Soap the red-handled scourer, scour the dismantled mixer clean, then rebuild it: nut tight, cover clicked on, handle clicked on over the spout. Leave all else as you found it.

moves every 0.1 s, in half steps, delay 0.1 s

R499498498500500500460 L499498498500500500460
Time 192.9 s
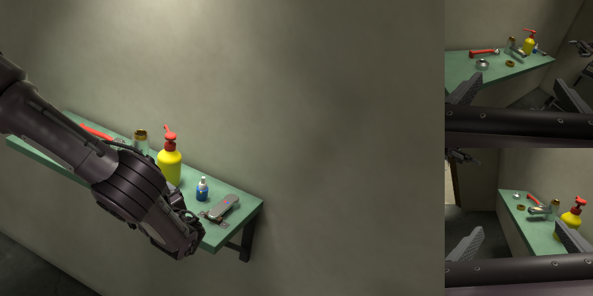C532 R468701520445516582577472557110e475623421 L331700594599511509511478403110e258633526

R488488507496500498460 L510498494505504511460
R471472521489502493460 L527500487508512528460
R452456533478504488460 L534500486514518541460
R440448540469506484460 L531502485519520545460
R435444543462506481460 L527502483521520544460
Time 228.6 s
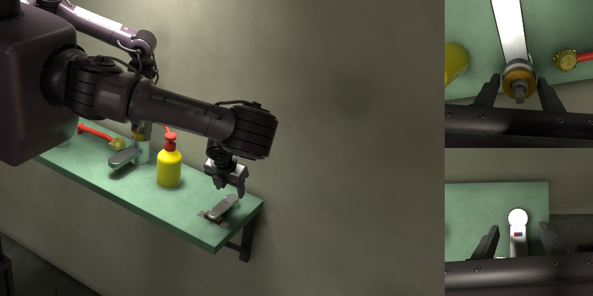C532 R527725563521590537587500451060e523624471 L458717616500600500426500567056e389620616

L497498500500434500500
L496498498500488500500
L497498500501550499500
L496498498500596497500e508476501
L496498498499614499500
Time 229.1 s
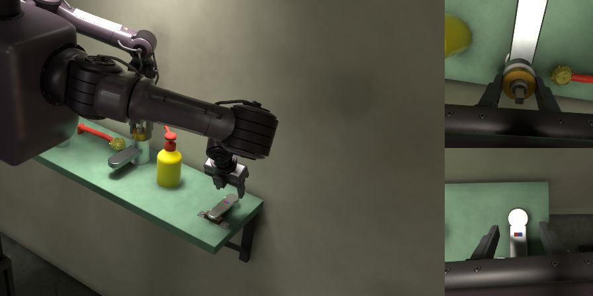C532 R527725563521590537587500451060e523624472 L458717616500600500417500556047e389623616

L496498498500618500500
L496498498500618500500e517466493
L496498498500618500500
L496498498500620500500
L496496498500620500500
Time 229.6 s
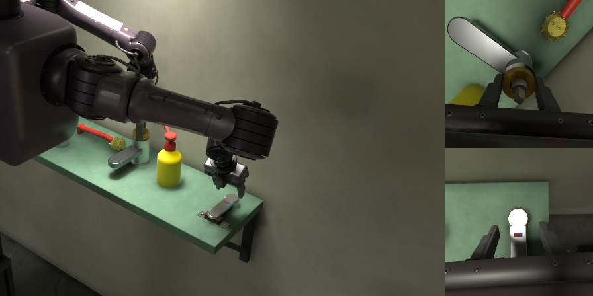C532 R527725563521590537587500451060e523624472 L458718616500600500514500599046e391614615

L497496500500618500500e518466487
L497496500500610500510
L497496500500566500500
L497496500500512500500
L496498498500452500500
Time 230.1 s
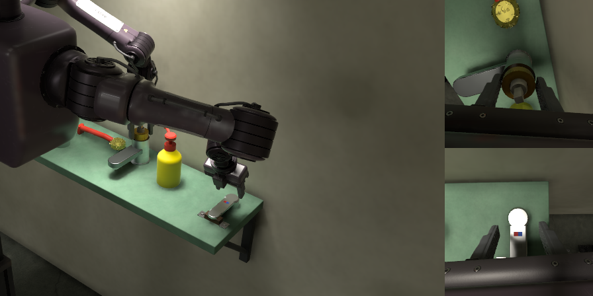C532 R527725563521590537587500451060e523624471 L458717616500600500583500555056e394607612

L496500498500404500500e497528505
L497500500500384500500
L497498500500382500500
L496500498500382500500
L497498500500382500500e494534502
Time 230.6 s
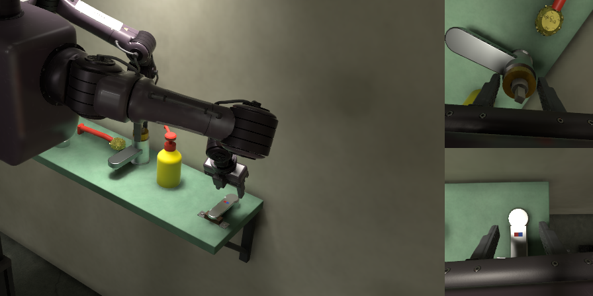C532 R527725563521590537587500451060e523624472 L458717615500600500506500600056e391613615

L496500498500382500500
L496498498500382500500e494526500
L496498501500382500500
L497498500500390500479
L497500497500434500500
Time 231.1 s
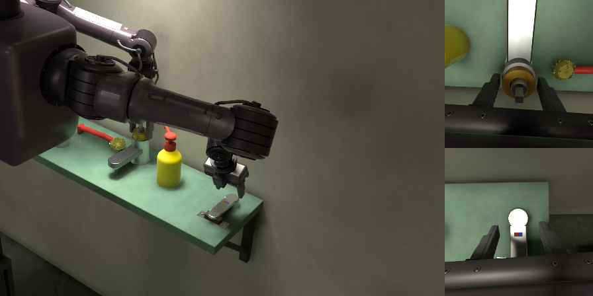C532 R527725563521590537587500451060e523624471 L458717616500600500413500550056e389622616

hold
L497498500
hold
hold
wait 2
L497498500500550500500
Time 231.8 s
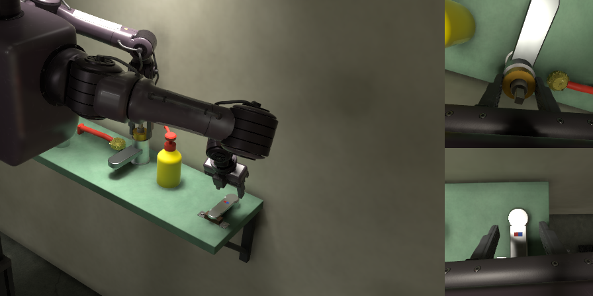C532 R527725563521590537587500451060e523624472 L458717616500600500406500533046e388624616

L497498500500600500500e510474496
L497498500499616499500
L497498500499618499500e513470497
L497498500499618499500
L499498499499618499500
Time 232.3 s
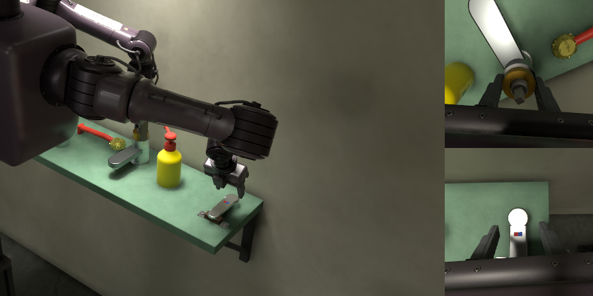C532 R527725563521590537587500451060e523624472 L458717616500600500470500595046e390618615

L499498499500618500500e516468494
L499498499500618500500
L499498499500618500500e518464487
L497498500500610500510
L497498500500566500500
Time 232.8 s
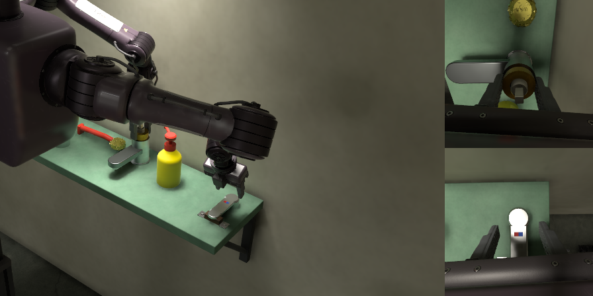C532 R527726563521590537587500451060e523624471 L458718616500600500572500570046e393609613

L497498500500514500500
L497498500500452500500
L496498498499404501500
L496498498500384500500e492534509
L496500498500382500500
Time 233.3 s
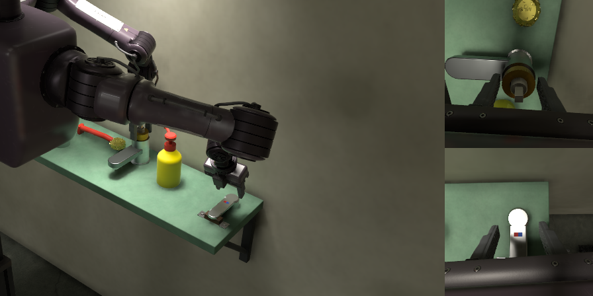C532 R527725563521590537587500451060e523624471 L458717616500600500549500587056e393610614

L496500498500382500500
L494500500500382500500e493536504
L497498500500382500500
L497498500500382500500e497530500
L496498498500382500500
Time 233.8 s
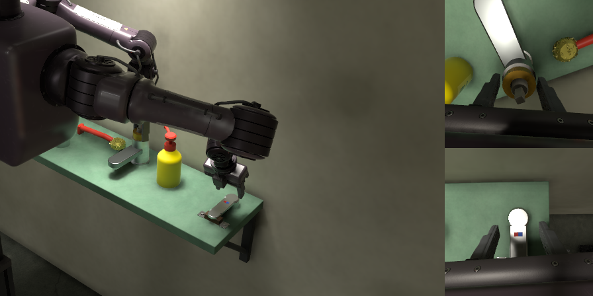C532 R527725563521590537587500451060e523624471 L458717616500600500443500582056e389619616

L496498498500390500480
L496500498500434500500e504512496
L497500500500488500500
L497498500501548499500
L497498500500596500500
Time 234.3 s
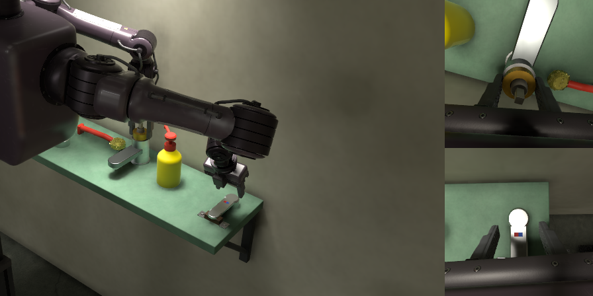C532 R527725563521590537587500451060e523624472 L458717616500600500408500540047e388624616

L497498500500616500500
L497498500500618500500e513468494
L497498500500618500500
L497498500500618500500
L497498500500618500500e516468494
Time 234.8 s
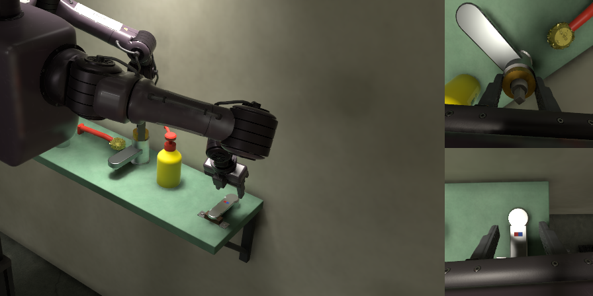C532 R527725563521590537587500451060e523624472 L458717616500600500492500600047e390617615

L497498500500618500500
L497498500500618500500
L497498500500610500510e519468486
L497498500500566500509
L497498500500512500500
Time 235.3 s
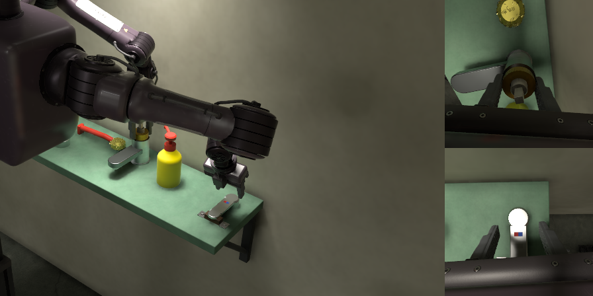C532 R527725563521590537587500451060e523624472 L458718615500600500582500557047e394608613

L497496500500452500500
L497498500500404500500
L496500498500384500500e493536507
L496500498500382500500
L496498498500382500500
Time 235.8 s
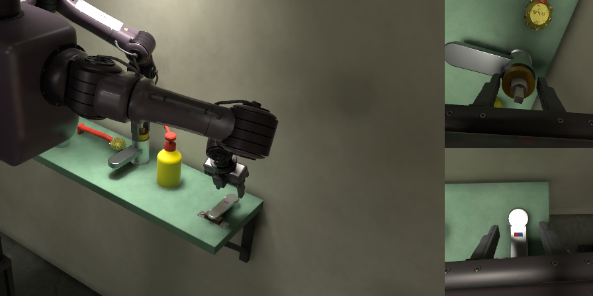C532 R527725563521590537587500451060e523624472 L458717616500600500528500596056e392612614

L496498498500382500500e494532502
L496498498500382500500
L496500498500382500500
L497500500500382500500e500530497
L497498500500390500480
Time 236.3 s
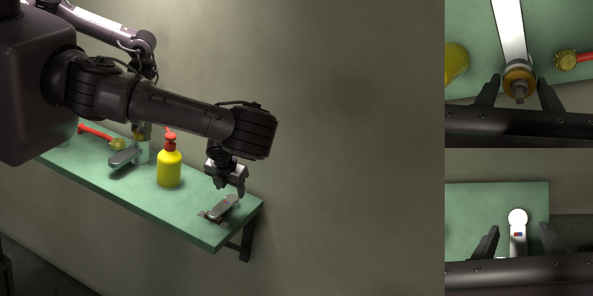C532 R527725563521590537587500451060e523624471 L458717615500600500426500567056e389621616

L497498500500434500500
L496500498500488500500
L496498498500550500500
L496498498499596499500e510476499
L496498498499614499500
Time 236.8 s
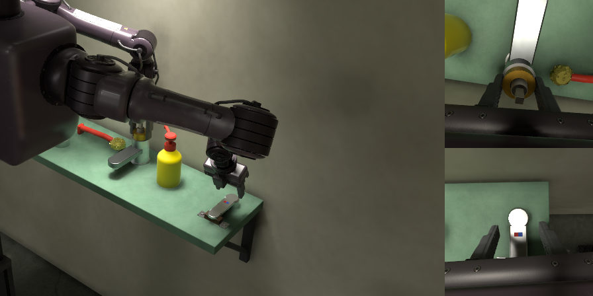C532 R527725563521590537587500451060e523624472 L458717616500600500417500556046e389624616

L496498498500618500500
L496498498500618500500e515470492
L496498498499618499500
L496498498499618499500e515464492
L497498500499620499500
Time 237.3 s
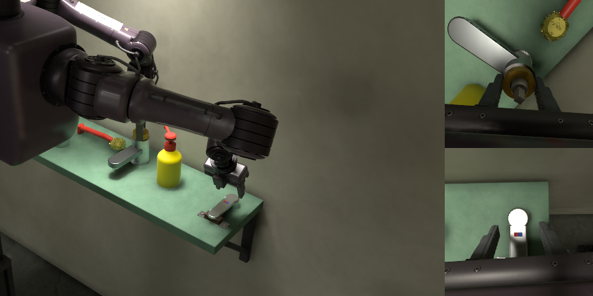C532 R527725563521590537587500451060e523624472 L458717616500600500513500599046e391615615

L497498500500618500500
R497498500 L497498500500610500510
L497498500500566500500
L497498500500512500500
L497498500500452500500e501514501
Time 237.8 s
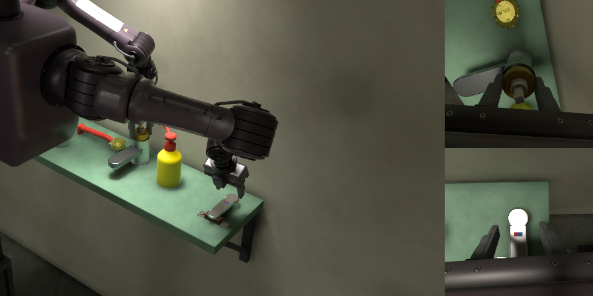C532 R527725563521590537587500451060e523624472 L458718615500600500583500556048e394608613

L496498498500404500500
L496498498500384500500
L496500498500382500500e494534505
L497498500500382500500
L497498497500382500500
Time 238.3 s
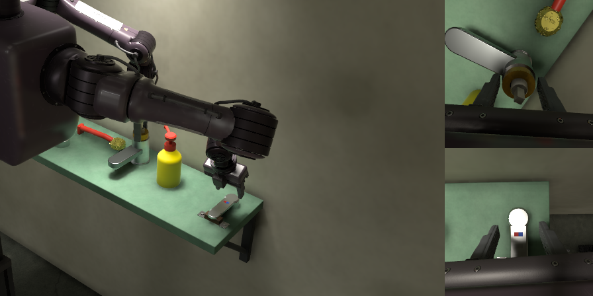C532 R527726563521590537587500451060e523624472 L458718616500600500506500600056e391614615

L497498500500382500500e497530500
L497500500500382500500
L497500500500382500500
L496500498500392500480
L496498498501434499500
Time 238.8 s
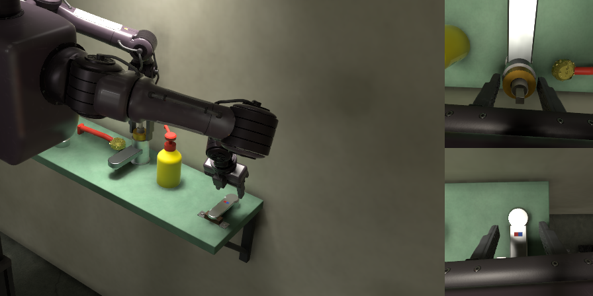C532 R527726563521590537587500451060e523624472 L458717616499600500413499550056e389623615

L496498498
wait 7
L496496501
hold
hold
L497496500499550499500e510482499
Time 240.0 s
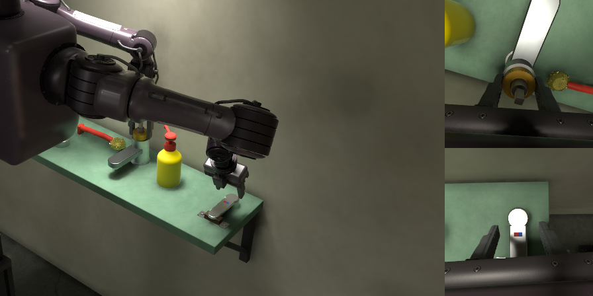C532 R527726563521590537587500451060e523624472 L458717615500600501406500533046e388625616

L497496500500600500500
L497496500500618500500
L497496500500618500500e514470495
L497496500500618500500
L497496500500618500500
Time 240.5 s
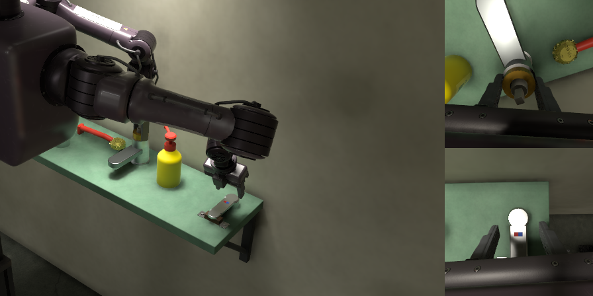C532 R527725563521590537587500451060e523624472 L458718615500600500459500591046e390619616

L497496500500618500500e516466494
L497496500500620500500
L497496500500618500500
L497496500500610500510e518466487
L496496498500566500500
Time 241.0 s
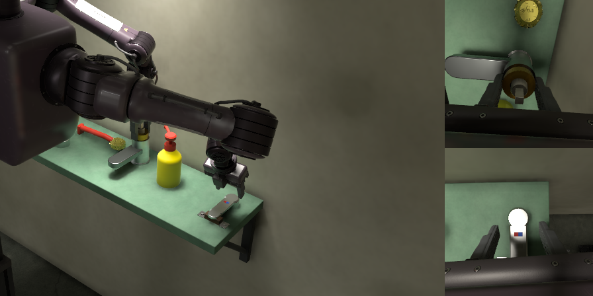C532 R527725563521590537587500451060e523624472 L458718616500600500564500577046e393610614

L496496498500512500500
L496496498500452500500
L496496498500404500500
L494500500499384501500
L497500500500382500500e497532505
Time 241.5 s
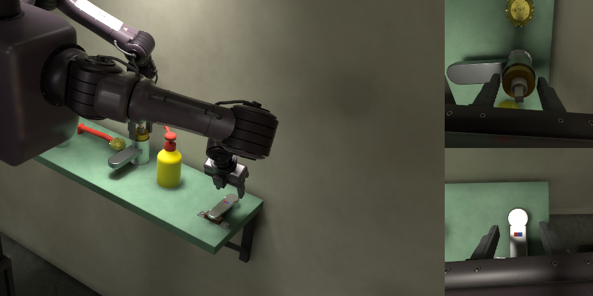C532 R527725563521590537587500451060e523624472 L458717615501600500558500582056e392610614

L497500500500382500500
L497498497500382500500
L496498498500382500500
L496498498500384500500e497530500
L496500498500382500500
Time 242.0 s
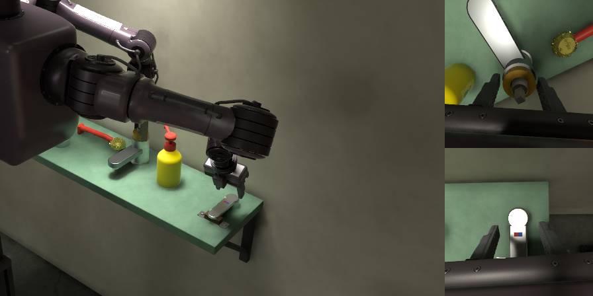C532 R527726563521590537587500451060e523624472 L458717616500600500452500588056e389620616

L497500500500390500479
L497498500500434500500
L496498498500488500500e503496497
L497498500500548500500
L497498500499596499500
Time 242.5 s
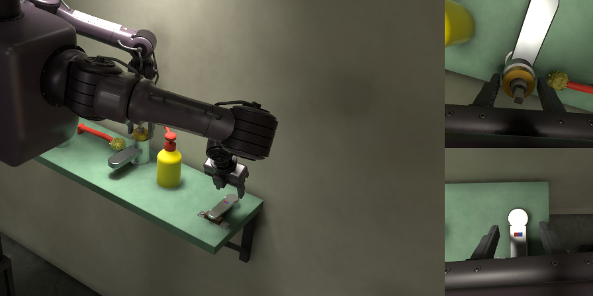C532 R527725563521590537587500451060e523624471 L458717616500600500406500535056e388624616

L496498498500616500500e510474496
L496498498500618500500
L496498498500618500500e519468494
L496498498500618500500
L496498498500618500500
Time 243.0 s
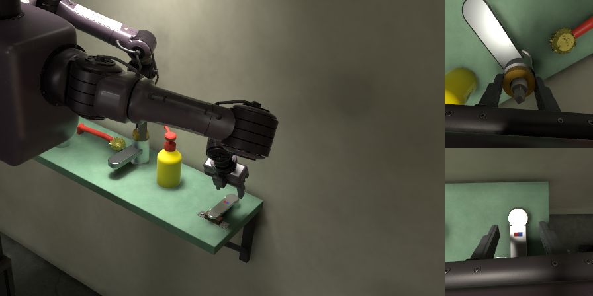C532 R527725563521590537587500451060e523624472 L458717616500600500480500598046e390617615

L494498500500618500500e516466491
L494498500500618500500
L494498500500610500510
L496498501500568500500
L496498501500512500500
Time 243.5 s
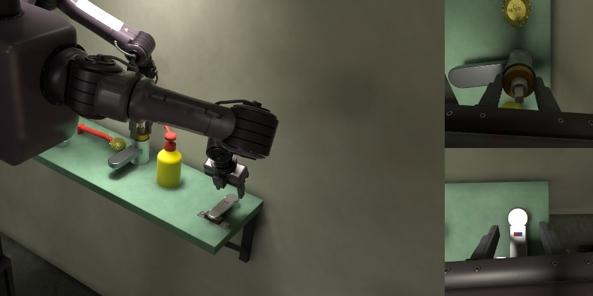C532 R527726563521590537587500451060e523624472 L458717615500600500578500563046e393608613

L496498501500450500500
L496498501500404500500e496526504
L496498498500386500500
L497498497500382500500
L497498500500382500500
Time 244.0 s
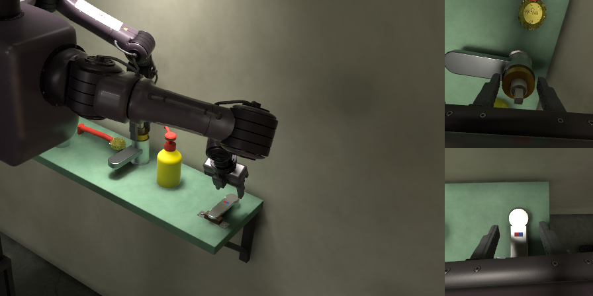C532 R527726563521590537587500451060e523624472 L458717616500600500539500592056e391612615

L497500500500382500500e499530501
L497500500500382500500
L497498497500382500500
L496498498500382500500
L497498500500390500480e497524497
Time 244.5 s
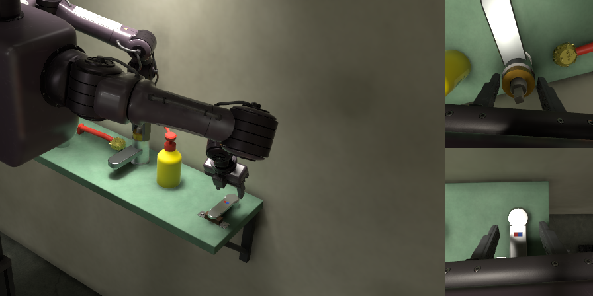C532 R527725563521590537587500451060e523624471 L458717616500600500434500575056e389621616

L497498500500434500500
hold
hold
hold
hold
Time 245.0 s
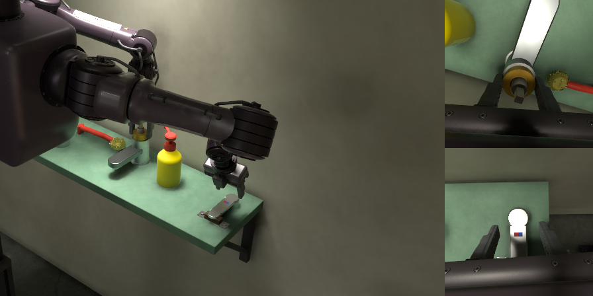C532 R527725563521590537587500451060e523624471 L458717616500600500406500533047e388624616

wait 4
L496500498
hold
L493500498
hold
hold
L493500498500530500500
L495500497500562500500
L495500497500574500500
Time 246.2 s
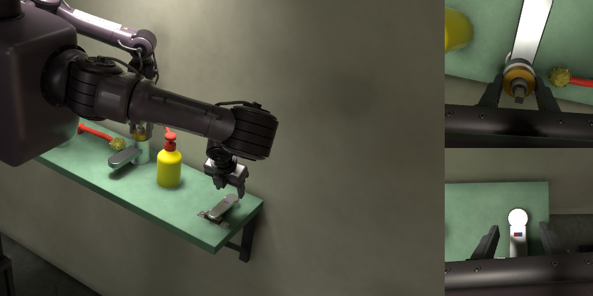C532 R527726563521590537587500451060e523624471 L458717616500600500412500547047e388624616

L493500498500576500500e509482498
L493500498500576500500
L493500498500572500500
L493500498500554500500
L493500498500536500500
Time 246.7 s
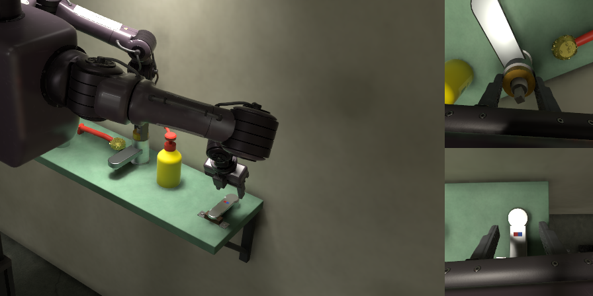C532 R527726563521590537587500451060e523624471 L458717616500600500460500592047e389619616

L493498498500528500500e510488496
L493498498500526500500
L493498498500524500500
L493498498500524500500
L493498498500526500500
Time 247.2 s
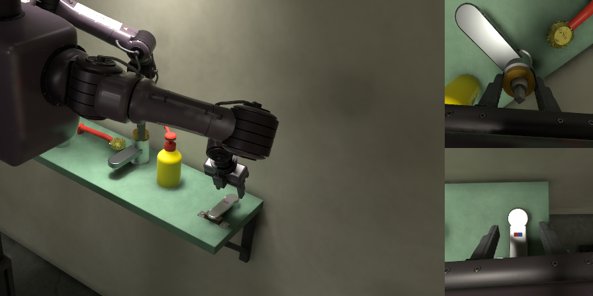C532 R527726563521590537587500451060e523624472 L458717616501600500484500599047e390617616

L493498498500526500500
L493498498500526500500
L493498498500526500500
L493498498499526501500
L496498498500494500500
